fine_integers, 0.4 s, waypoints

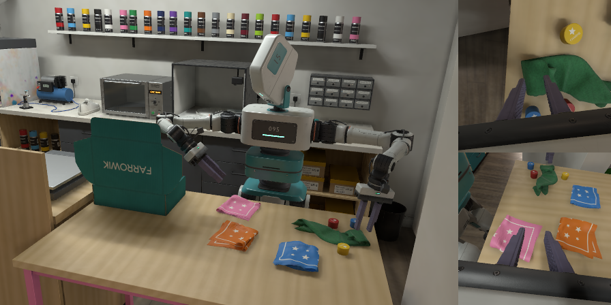R 398 -171 164, -1 76 -65, 100 1 -1, 41. L 434 407 58, 5 -13 -99, 31 -94 13, 38. Base. Camera 1768 224 747, -92 -24 -32, -27 96 4
39830,-17108,16371,-16947,-17065,-7782,4106,43426,40653,5807,29721,4718,400,3798,0,0,0

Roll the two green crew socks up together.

39829,-17104,16366,-16949,-17064,-7779,4106,43351,41157,2097,29559,4697,492,3801,8,2,0
